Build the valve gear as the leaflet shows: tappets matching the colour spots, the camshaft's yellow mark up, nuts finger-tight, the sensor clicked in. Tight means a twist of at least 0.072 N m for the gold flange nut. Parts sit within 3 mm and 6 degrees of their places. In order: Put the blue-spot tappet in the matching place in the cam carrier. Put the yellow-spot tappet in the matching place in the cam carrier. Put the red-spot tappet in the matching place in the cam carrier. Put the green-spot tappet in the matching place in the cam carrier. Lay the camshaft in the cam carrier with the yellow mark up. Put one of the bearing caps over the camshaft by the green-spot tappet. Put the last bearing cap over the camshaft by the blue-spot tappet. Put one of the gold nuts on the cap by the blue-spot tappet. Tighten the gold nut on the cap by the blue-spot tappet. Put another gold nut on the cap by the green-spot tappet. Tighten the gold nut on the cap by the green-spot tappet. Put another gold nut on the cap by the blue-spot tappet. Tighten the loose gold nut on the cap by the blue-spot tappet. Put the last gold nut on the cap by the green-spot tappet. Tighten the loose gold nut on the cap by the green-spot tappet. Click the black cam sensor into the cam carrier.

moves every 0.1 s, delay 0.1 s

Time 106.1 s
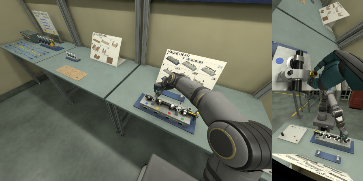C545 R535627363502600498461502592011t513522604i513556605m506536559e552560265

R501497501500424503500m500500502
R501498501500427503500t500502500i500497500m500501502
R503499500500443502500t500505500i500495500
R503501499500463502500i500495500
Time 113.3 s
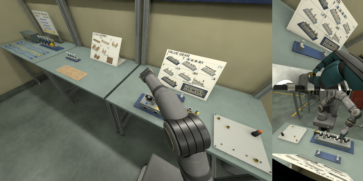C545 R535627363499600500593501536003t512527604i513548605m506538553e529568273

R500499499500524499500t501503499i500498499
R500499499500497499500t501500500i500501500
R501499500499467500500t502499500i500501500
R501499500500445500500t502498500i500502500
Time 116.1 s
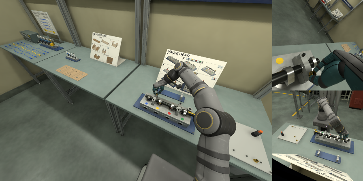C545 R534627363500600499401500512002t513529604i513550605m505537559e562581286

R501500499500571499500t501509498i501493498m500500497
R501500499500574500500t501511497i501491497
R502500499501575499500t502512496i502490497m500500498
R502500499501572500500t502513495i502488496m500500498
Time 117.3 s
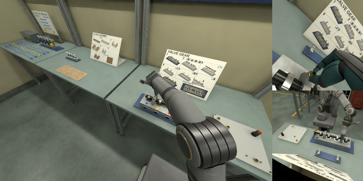C545 R535627363498600498575503566002t513529605i514550605m505538553e534562267

R501499500500563497500
R501499500500546498500t502509497i501494498
R501499500499519499500t501502500i500499500
R501499500500490499500t501500500i500501500
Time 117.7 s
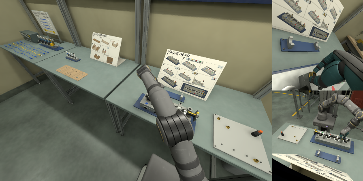C545 R535627363499600500600501507003t511528605i514549605m505538553e526576280

R501499500500461500500t501499500i500502500
R501500499500442500500t501499500i500503500
R501500499500430500500t501498499i500504500
R500500499500426500500t501497499
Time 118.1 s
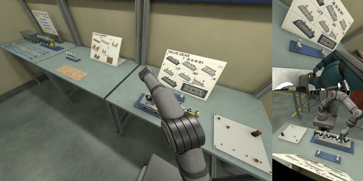C545 R535627363499600499589501545007t512525605i514552605m505538553e528570275

R500499499500426501500
R500499499500428501500t500498500
R500499499501431501500m500499504
R501498500502434501500i499501500m500500505
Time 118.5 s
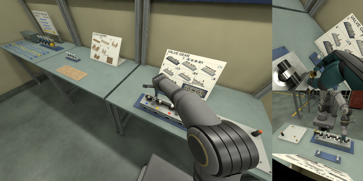C545 R534628363500600497529503596011t513522604i514554605m505538553e539560264

R502498501502435501500m500500505
R502498501502434501500m500500502
R501497502501430502500m500500501
R500496502501427503500i500501500m500500502
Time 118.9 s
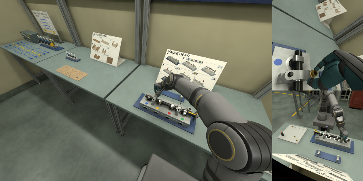C545 R535628363502600498468502595012t513522605i513555605m505537558e551560264

R500496502500425504500t500501500
R501497501500424504500i500501501m500499505
R503499500500436503500t500506500i500497501
R503500499500455502500i500496500
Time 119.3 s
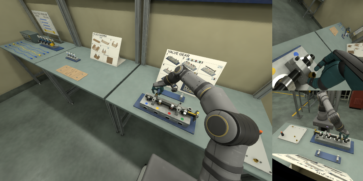C545 R534627363501600500405501532011t513523605i513557605m505537561e562571278

R503501498500475501500t500505500i500494500
Rt500505500i501494500
R501500499t500505500i500496500
Rt500503499i500496499m500500499
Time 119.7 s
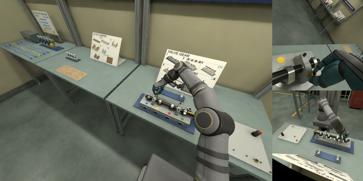C545 R535627363500600500400500503004t513528605i513552606m505536563e562582287

Rt501508497i501491496m500500498
Rt501513495i502486495m500500497
R501499500500505500500t502513495i503486495
R501499500500525500500t502513495m500500497
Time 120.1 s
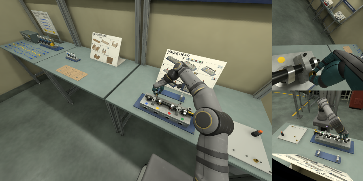C545 R534627363500600500400500502002t513529604i513550605m505537561e562582287

R500499500500547500500e499453460
R501499499500565500500m500500497
R501500498500572500500
R502500499500575500500
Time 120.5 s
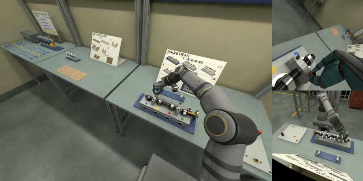C545 R534627363500600499413501549002t512528604i515549605m505537558e562571278

R502500499500574499500t503514495m500500497
R501500499501571499500
R501499499501567500500
R500500499501565500500t503513496m500501498
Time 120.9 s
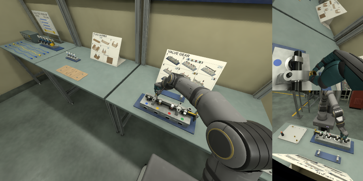C545 R535628363501600498467502594001t513529604i515550605m505537555e551560265

R500499500501566500500
R501499500501568498500
R501499501501571497500
R501499501501574497500
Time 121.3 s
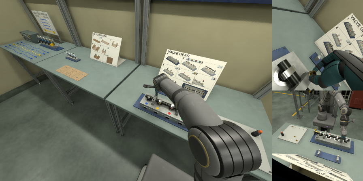C545 R535628363498600498546503589002t514529604i515550605m505538553e539559263

R501498501501575497500
R500499501500570497500
R500499501500561498500
R500499500500540498500t502508498i500495498
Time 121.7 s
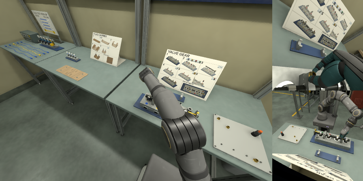C545 R535627363499600500596501529003t513528605i515548605m505538553e528570274

R501499500500514499500t501500500i500501500
R501499500500484499500t501499500i500501500
R501499500500457500500t501499500i500502500
R501500499500438500500t501499500i500502500
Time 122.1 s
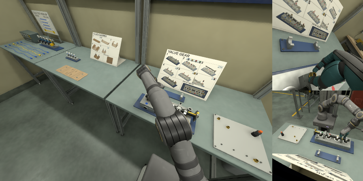C545 R535627363500600500599500515005t512526605i515550605m505538553e526577281

R500500498500429500500t501498499i500503500
R500500498500426500500t500497499i499505500m500499503
R499500499500426501500t500497499m500499506
R500499499500428501500m500499506
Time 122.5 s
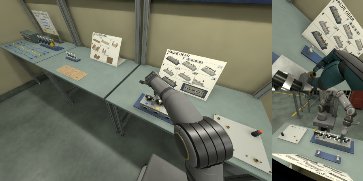C545 R535628363500600499561501579010t513523604i514554605m505537554e533563267

R501498500501432501500t500499500i499501500m500500505
R502498500501434501500t499500501m500500504
R502498501501435501500t499500501m500500502
R502498502502433502500m500500502
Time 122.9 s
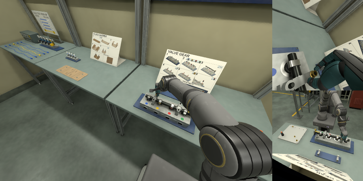C545 R534628362501600498490503599011t513523604i513556605m505536561e545559262

R501497502502430502500
R500497502501427503500
R500497501501425503500
R501497501500425503500t500503500i500499500
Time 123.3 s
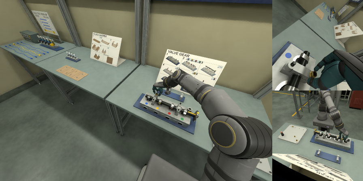C545 R534628363502600499424502565011t513522605i513556605m505536562e557564270

R503499500500439503500t500506500i500496500
R503500499499459502500
R503501499499479501500t500506500i500496500
R501500499499491501500t500500499i500496500
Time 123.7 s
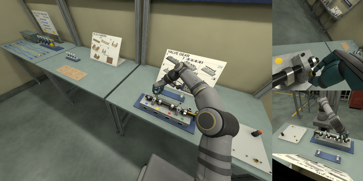C545 R534627363501600500401501510006t513526605i513553605m505536562e562579285

R501500499t500502500i500499500
Rt501506498i501495498m500500499
Rt501511497i501491497m500500497
R501500499500500500500t501513496i501489496
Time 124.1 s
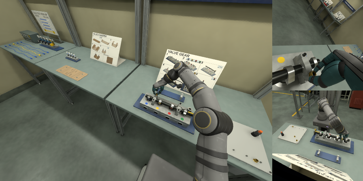C545 R534627363500600499400500502003t513528605i513551605m505536562e562583288

Rm500500497
Rm500500497
R501499500t502512496i502490497
Rt502510497i502491497m500500497
Rt502506499i501495499
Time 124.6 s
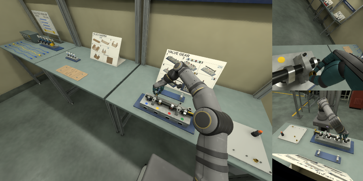C545 R534628363500600499400500502002t512529604i513551605m505537558e562583288

Rm500500497
R500499499500509500500m500501498
R500499500500530500500
R500500499500551500500
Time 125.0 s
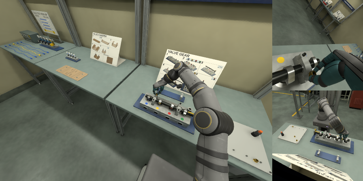C545 R534627363500600499400500503003t513529605i513551605m505537554e562582287

R501500499500566499500
R501500499500572499500
R501500499500575499500t500509497
R501500499501574499500t501510497i501494498
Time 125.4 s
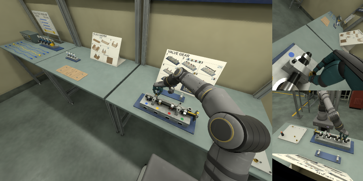C545 R534628363501600498428502569003t513528605i514550605m505537554e560567273

R501500499501570500500t501511496i501492497m500500499
R501500500502566500500t502511496i501490496
R501500500501565500500t502512496i502488496
R501499501501566499500t502512496i502487496
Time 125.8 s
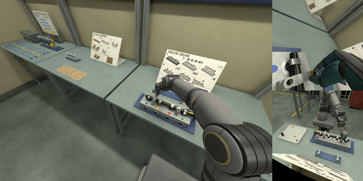C545 R535628363499600498496502600002t513530604i513551605m505537553e548559263

R501499501501569498500
R501499502501572497500e457521523
R501498502501574497500
R501498501500575497500
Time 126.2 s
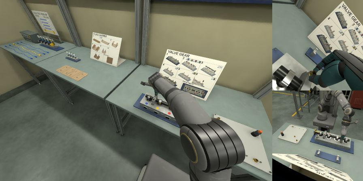C545 R535628363498600498566503575002t513529605i514550605m505537553e536561266

R501499500500568497500
R500499500500558497500t502513496i501492497
R500499500500535498500t501506499i500496499
R501499500500509499500t501500500i500501500
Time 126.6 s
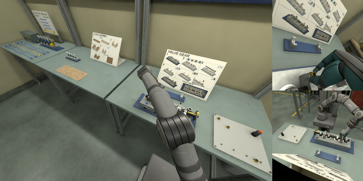C545 R535628363499600500599501512003t512528605i513549605m505537553e526574279

R501499500500478499500t501499500
R501499500500452500500t501498500i500502500
R501499499500435500500i500503500
R501500498500428500500t501497499i500504500
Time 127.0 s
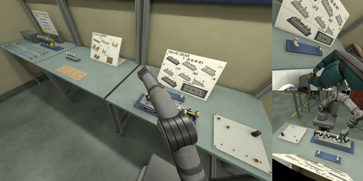C545 R535628363500600500597500525006t512525605i513550605m505537553e526573277

R500500498500426500500t501496499i500504500m500500502
R499500499500426500500m500499506
R500499499500429501500m500499507
R501499500501432501500t499498500i499501500
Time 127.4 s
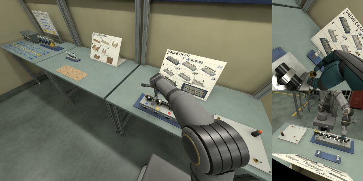C545 R534628363500600498540502592011t514522604i513555605m506537557e536561264

R502499500501435501500m500500504
R502499501502435501500m500500502
R502498502502437502500m500500502
R501497502502452502500t499500500
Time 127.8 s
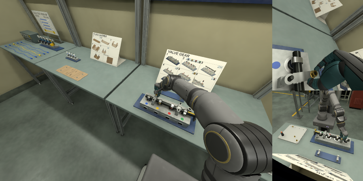C545 R535628362502600498469503595012t513521604i513556605m506536561e548559263

Rt500501500
hold
hold
R501499500500499501500
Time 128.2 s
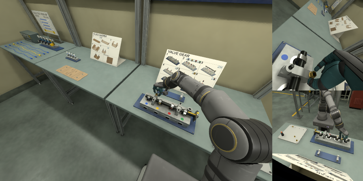C545 R534628363501600500440501580012t513522604i513556605m506536562e556562268

hold
hold
hold
R501500500500493500500
R501500500500486500500t500502500i500499500
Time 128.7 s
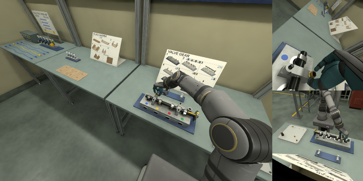C545 R535627363500600500440500580011t513522604i513556605m506536562e556562268

R501500500500483500500t500504500i500496500
R501500500500485501500
Rt500504500i500496500
Rt500503500i501496500
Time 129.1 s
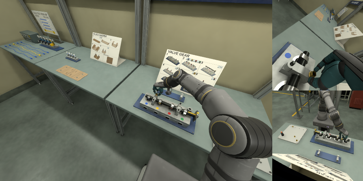C545 R535628363500600500429500570007t513525604i513553605m506536562e558564270

R501499500500498500500t500503500i501496500
R501499500500502500500t500503500i500497500
R501499499500518500500t500499500i500499500
R501500499500536500500t501510497i502489496m500500499
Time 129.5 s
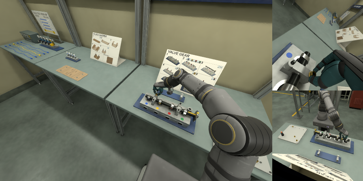C545 R535628363500600500426500567003t513527604i513551606m506536562e559565271

R501500499500550499500t502521491i504479490m500500497
R501500499500556499500t503528487i505472485
R501499499500559499500m500500497
R501499499500559500500m500500497
